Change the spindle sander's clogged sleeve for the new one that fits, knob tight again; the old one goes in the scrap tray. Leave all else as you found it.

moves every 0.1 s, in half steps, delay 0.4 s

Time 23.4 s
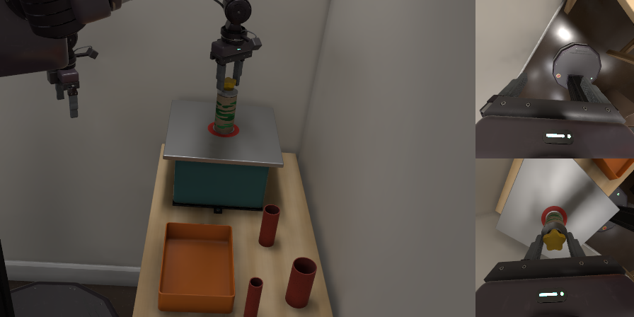C533 R509652570499600500420499440047e490554502 L394688584500600500555500416110e326625525

R498500498500614500500e500504500
R496498498500614500500e496498506
R498498498500614500500e498502504
R498498498500614500500e500502500
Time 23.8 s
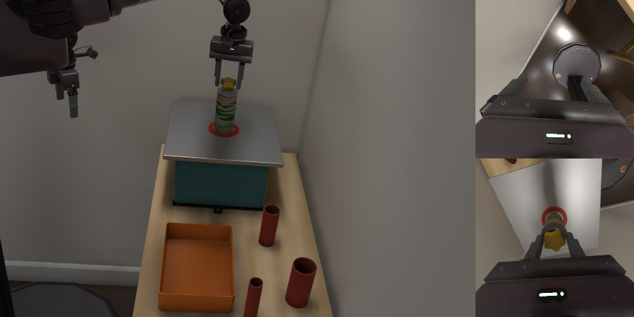C533 R508652570500600500402500521047e492560501 L393688584500600500555500417110e326625525

R500500496500614500500e498502504
R500498498500614500500e498502504
R498498498500614500500e498502504
R498498498500614500500e496498506
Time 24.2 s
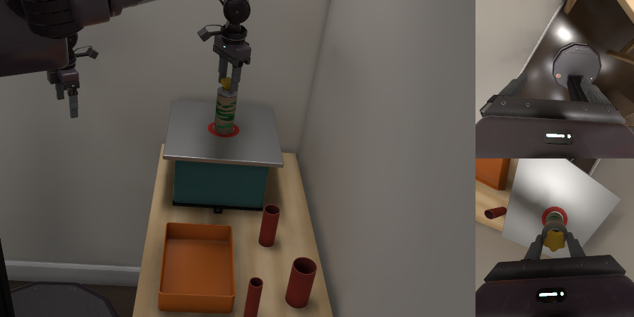C533 R508652570499600500463500593047e493560501 L393688584500600500555500416110e326625525

R498498498500614500500e498504504
R498498498500614500500e498504504
R498500496500614500500e498502504
R498498496500614500500e496502508
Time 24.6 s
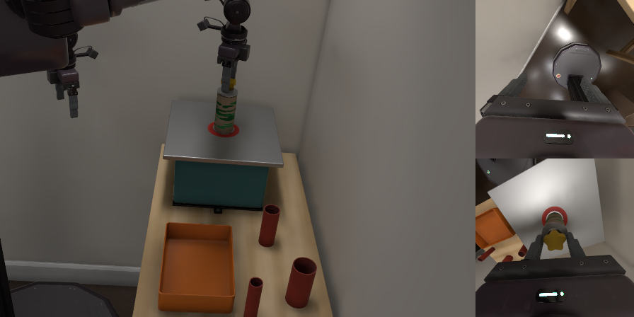C533 R509652570499600500537500593047e493560501 L394688584500600500555500416110e326625525

R498498498500614500500e498502504
R498498498500614500500e496498506
R498500496500608500483e498502504
R498498496500576500500
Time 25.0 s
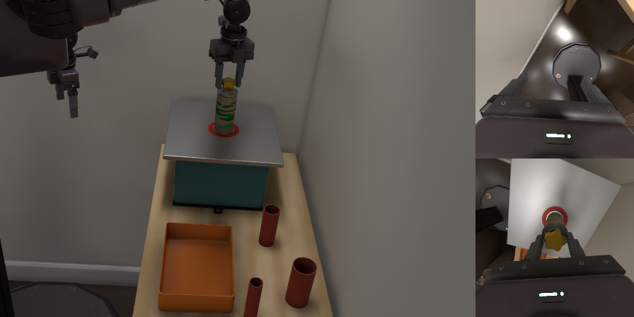C533 R508652570500600500598500521047e493560501 L393688584500600500555500417110e326625525

R500498498500540500500
R500500498500516500500
hold
hold
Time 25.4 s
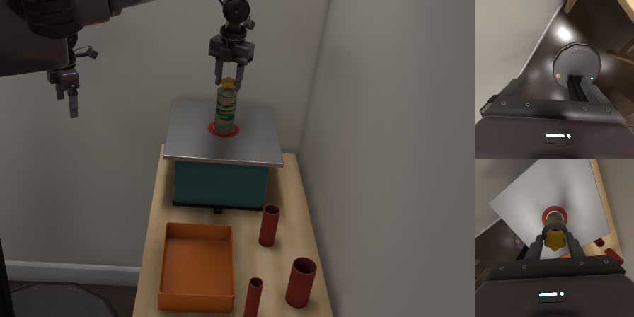C533 R508652570500600500583500444047e493560501 L393688584500600500555500416110e326625525

hold
hold
R498500498500454500500
R498500498500406500500e492478506
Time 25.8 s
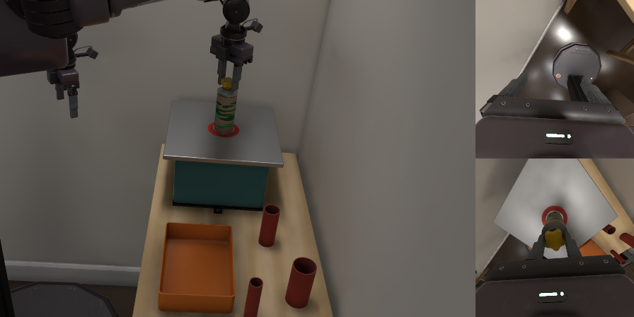C533 R508652570500600500576500435038e493561501 L393688584500600500555500417110e326625525

R498498498500388500500
R498498498500388500500e488472508
R498498498500388500500
R498498498500388500500
R496498498500388502500
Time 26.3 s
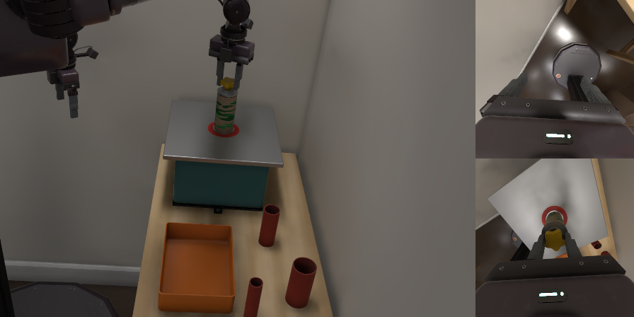C533 R509652570500600500597500475038e492559501 L394688584500600500555500416110e326625525

R496500498500388502500e494494506
R496500498500388500500e500504502
R496500498500388500500e502510502
R496500498500388500500
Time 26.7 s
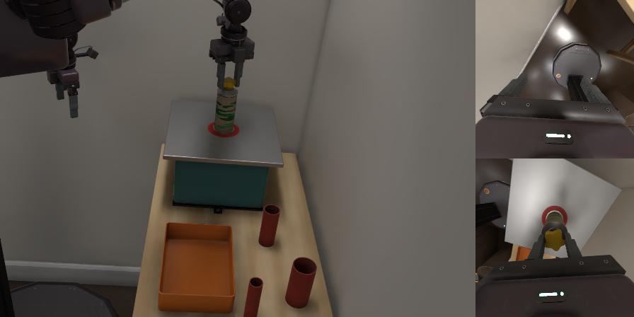C533 R509652570500600500583500556038e490553502 L394688584500600500555500416110e326625525

R496498496500388500500e498500504
R496498496500388500500e502510502
R496498496500388500500e500508504
R496498496500386500500e496500506
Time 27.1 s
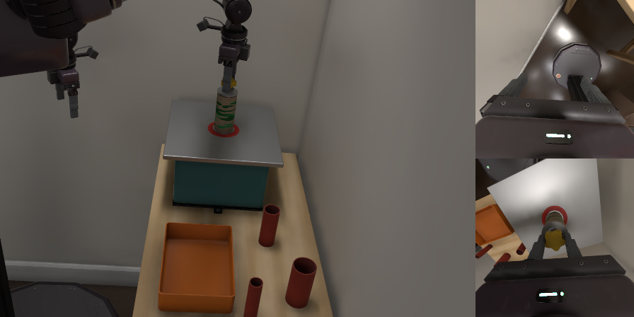C533 R509652570500600500502500600038e489551503 L394688584500600500555500416110e326625525

R496498496500388500500e496502508
R496498496500388500500e498504504
R496498494500388500500e500504502
R496498494500388500500e500506504
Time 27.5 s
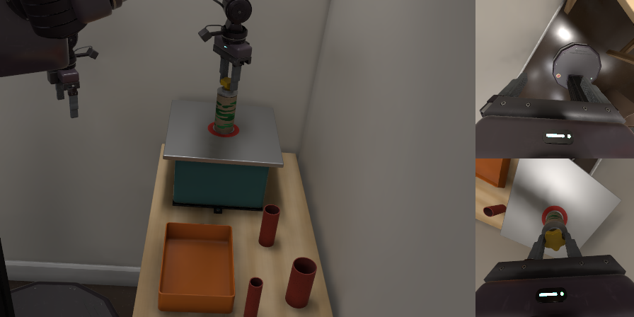C533 R509652570500600500425500566038e489551503 L394688584500600500555500417110e326625525

R498500494500388500500e500504502
R498500494500388500500e498504504
R498500494500388500500e498504504
R498500496500388500500e498502504
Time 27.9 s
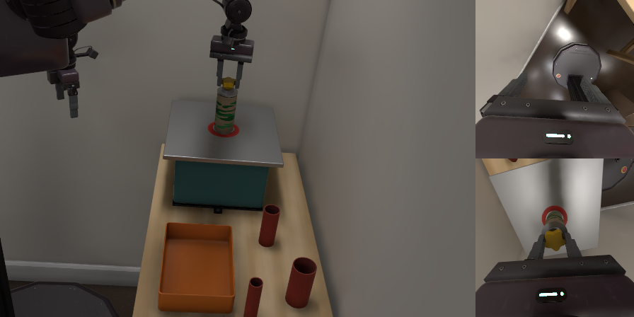C533 R509652570500600500401500488038e489551503 L394688584500600500555500417110e326625525

R498500496500394500510
R500500496500424500509
R500500496500460500500
R500500496500484500500
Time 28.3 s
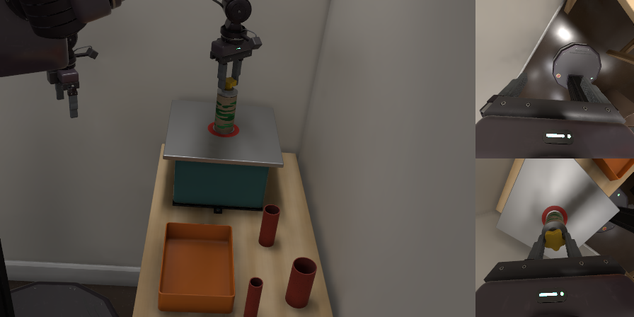C533 R508651570500600500436500423038e489551503 L393688584500600500555500417110e326625525

hold
hold
hold
hold
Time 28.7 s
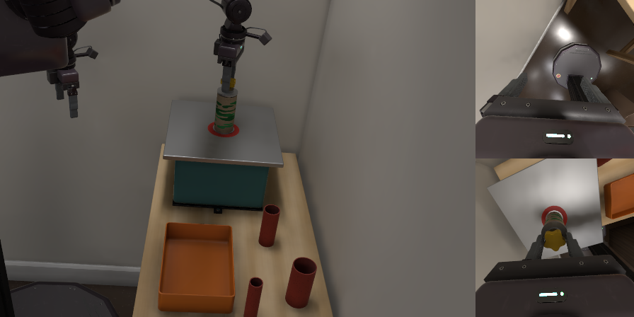C533 R508652570500600500480499402048e488549504 L393688584500600500555500417110e326625525

hold
R498498498500548500500
R498498498500596500500
R500500496500612500500
R500498496500612500500
R500498496500612500500
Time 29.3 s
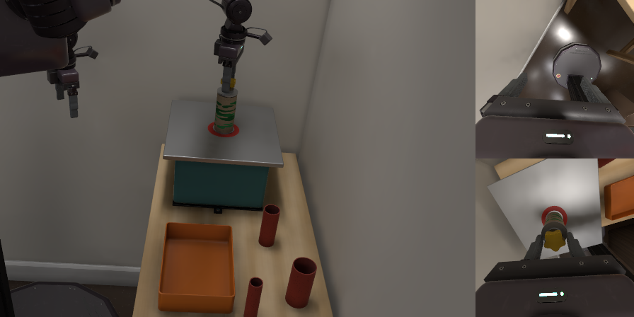C533 R508652570500600500475500403047e488550504 L393688584500600500555500416110e326625525

R498500498500612498500
R498500498500612498500
R498498498500612500500e502518502
R498498496500614500500e498504504
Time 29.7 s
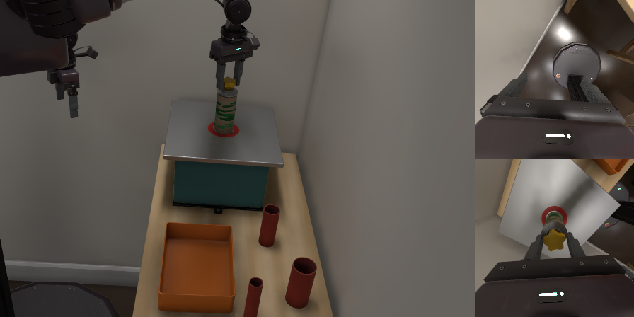C533 R509651570499600500411499454047e491556501 L394688584500600500555500417110e326625525

R498498498500614500500e498504504
R498498498500612500500e498504504
R500498498500612500500e498498502
R500498498500612500500e498504504
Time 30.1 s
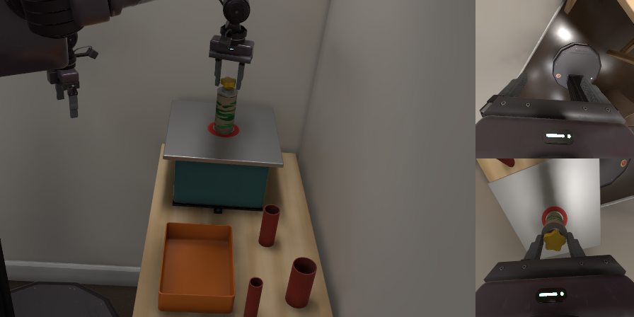C533 R509652570500600500404500527047e492560501 L393688584500600500555500417110e326625525

R498498498500614500500e498502504
R498500496500614500500e498502504
R498500496500612500500e498502504
R498498496500612500500e498502504
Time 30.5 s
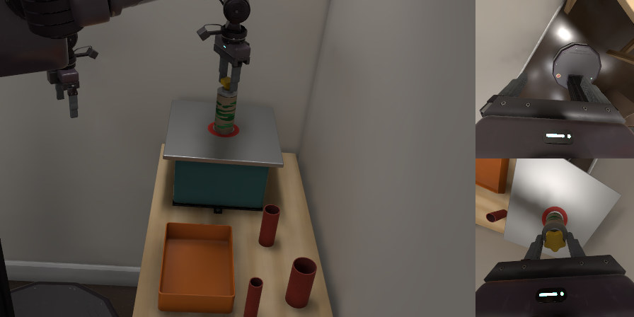C533 R509652570500600500458500591047e492560501 L393688584500600500555500417110e326625525

R498498498500612500500e498502504
R498498498500614500500e498502504
R498500498500614500500e498498502
R500498498500612500500e496498506
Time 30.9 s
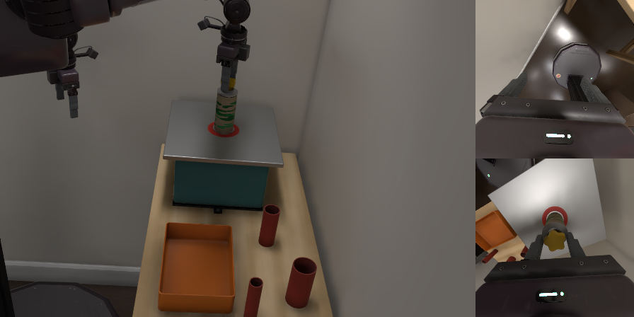C533 R508652570500600500550500586047e493560501 L393688584500600500555500417110e326625525

R500498498500612500500e498504504
R498498496500614500500e498502504
R498500496500608500483
R498498498500576500500e500508502
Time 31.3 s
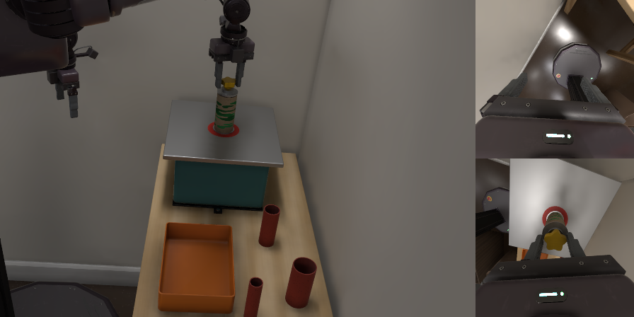C533 R508652570500600500596500528047e493559501 L393688584500600500555500416110e326625525

R498500496500540500500
R498498498500516500500
hold
hold
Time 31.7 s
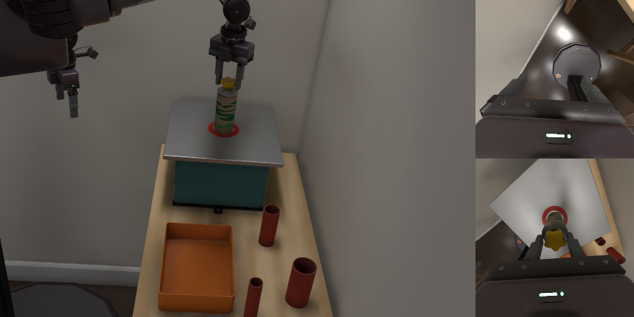C533 R508651570500600500585500448047e493560501 L393688584500600500555500417110e326625525

hold
R498498498500500500490
hold
hold
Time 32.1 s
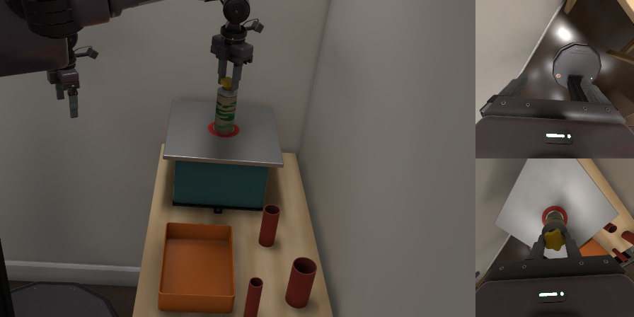C533 R509652570500600500574500432038e493561501 L394688584500600500555500416110e326625525

R498498498500452500500
R498498498500404500500
R498498498500388500500e490472506
R498498498500388500500
R498498498500388500500
R498498498500388500500e486472508
R498498498500388500500e488480508
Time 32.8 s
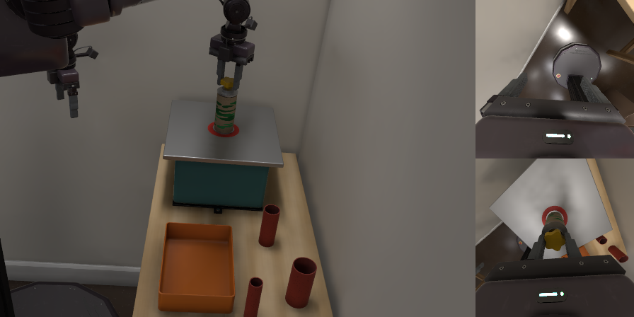C533 R509652570500600500593500462038e492559501 L394688584500600500555500417110e326625525

R496498498500388500500e496498504
R496498498500388500500e498500502
R496498498500386500500e498500502
R496498498500386500500e500502500
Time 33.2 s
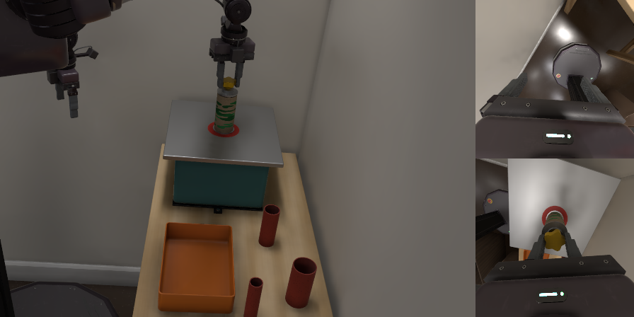C533 R509652570500600500584500554038e489552503 L394688584500600500555500416110e326625525

R496498496500388500500e500504502
R496498496500388500500e500504502
R496498496500388500500e498502504
R496498496500388500500e498502504
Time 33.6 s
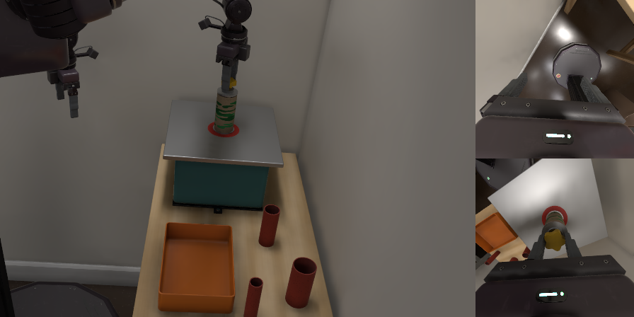C533 R509651570500600500524500597038e489551503 L394688584500600500555500416110e326625525

R496498496500386500500e498502504
R496498496500386500500e498502504
R496498496500388500500e498502504
R496498496500388500500e500504502
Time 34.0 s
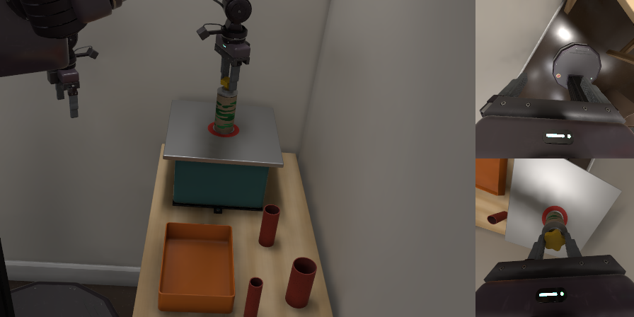C533 R509651570500600500443500582038e489551503 L394688584500600500555500417110e326625525

R498498496500388500500e500504502
R498498496500388500500e500506502
R498498496500388500500e498500502
R498498496500386500500
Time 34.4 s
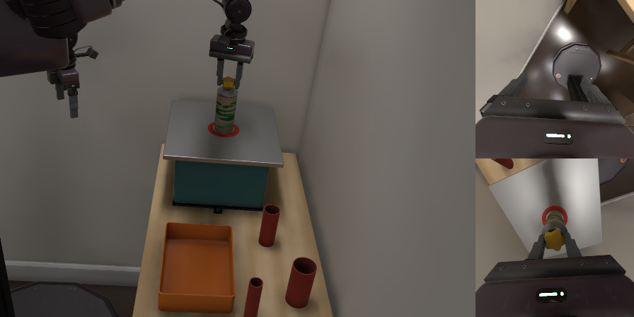C533 R509651570500600500401500510038e489551503 L394688584500600500555500417110e326625525

R498498496500392500510
R498498496500424500509
R498498496500460500500
R498498496500484500500
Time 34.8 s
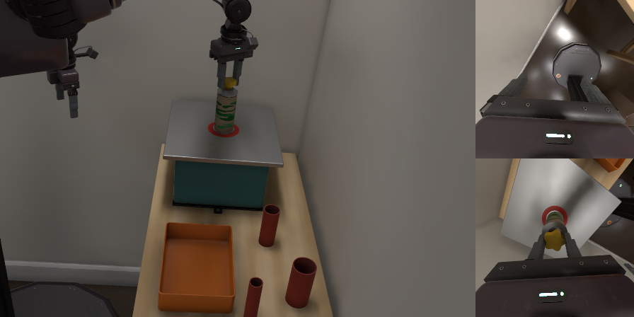C533 R508651570500600500435500424038e488549503 L393688584500600500555500417110e326625525

hold
R500498498500500500500
hold
hold
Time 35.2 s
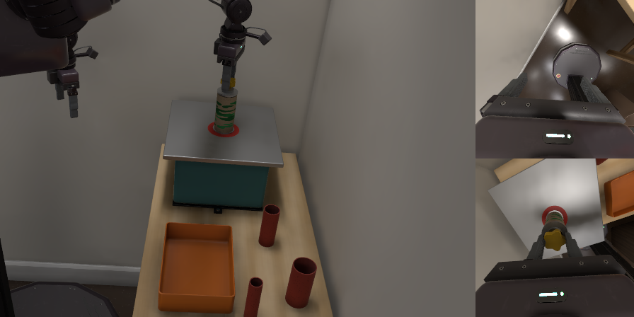C533 R508651570500600500477500403047e487547504 L393688584500600500555500417110e326625525

hold
R500498498500548500500
R500498498500596500500
R500500496500610500500
R500500496500612500500
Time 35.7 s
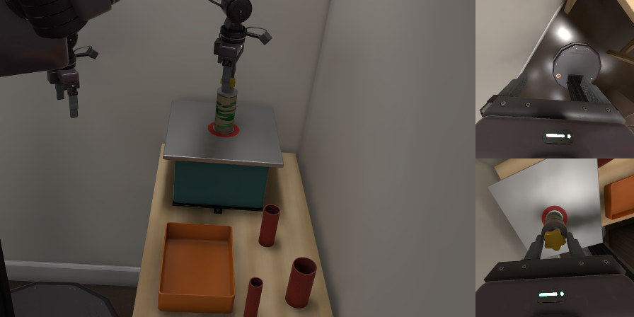C533 R508651570500600500479500402047e487547504 L393688584500600500555500416110e326625525

R498498498500612500500
R498498498500612500500
R498500498500612500500
R498500496500612498500
